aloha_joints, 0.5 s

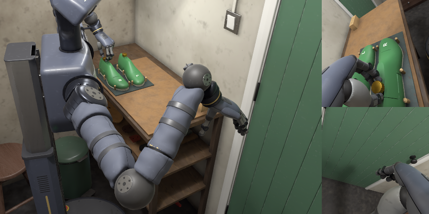R joints 57 76 -19 119 -101 98 -147, 449 -377 320, 0 0 -100, 100 0 0, 96, tips 15 -12 123, 21 106 124, 4 106 125, -13 107 122, -28 104 102. L joints 18 126 -76 98 1 55 54, 226 572 112, 0 0 -100, -64 77 0, 17, tips 12 -30 124, 24 -63 125, 6 -62 125, -10 -43 56, -22 -42 50. Torso joints 713. Base. Camera 42 -1061 925, 25 78 -57, 96 -27 5
[0.312, 2.206, -1.326, 1.711, 0.024, 0.963, 0.951, 0.17, 0.012, -0.030, 0.124, 0.024, -0.063, 0.125, 0.006, -0.062, 0.125, -0.010, -0.043, 0.056, -0.022, -0.042, 0.050, 1.003, 1.325, -0.335, 2.079, -1.758, 1.710, -2.562, 1.00, 0.015, -0.012, 0.123, 0.021, 0.106, 0.124, 0.004, 0.106, 0.125, -0.013, 0.107, 0.122, -0.028, 0.104, 0.102, 0.713, 0.000, 0.000, 0.000]

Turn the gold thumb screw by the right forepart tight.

[0.321, 2.219, -1.342, 1.732, 0.042, 0.937, 0.960, 0.23, 0.013, -0.027, 0.124, 0.025, -0.067, 0.126, 0.006, -0.065, 0.125, -0.011, -0.044, 0.055, -0.022, -0.042, 0.050, 1.002, 1.327, -0.334, 2.080, -1.757, 1.709, -2.562, 1.00, 0.015, -0.012, 0.123, 0.021, 0.106, 0.124, 0.004, 0.106, 0.125, -0.013, 0.107, 0.122, -0.028, 0.104, 0.102, 0.713, 0.000, 0.000, 0.000]
